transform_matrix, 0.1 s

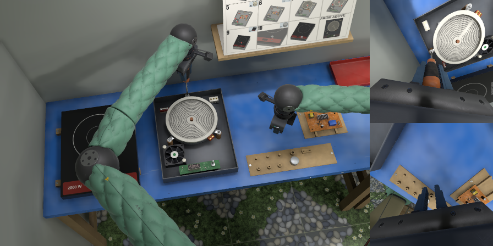R 656 -120 117, 0 0 -100, 75 -66 0, 17. L 922 147 203, 0 0 -100, -72 69 0, 29. Base. Camera 105 317 1415, 46 -8 -89, -26 -96 -5
right matrix: 0.664 0.747 -0.002 0.656 0.747 -0.664 -0.003 -0.120 -0.003 0.000 -1.000 0.117; gripper: 0.017
left matrix: -0.690 -0.724 -0.001 0.922 -0.724 0.690 0.002 0.147 -0.001 0.003 -1.000 0.203; gripper: 0.029
base: 0.000 0.000 0.000

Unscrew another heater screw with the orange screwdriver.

right matrix: 0.664 0.747 -0.003 0.656 0.747 -0.664 -0.002 -0.120 -0.003 -0.001 -1.000 0.117
left matrix: -0.598 -0.801 -0.002 0.922 -0.801 0.598 0.002 0.146 0.000 0.003 -1.000 0.199; gripper: 0.000
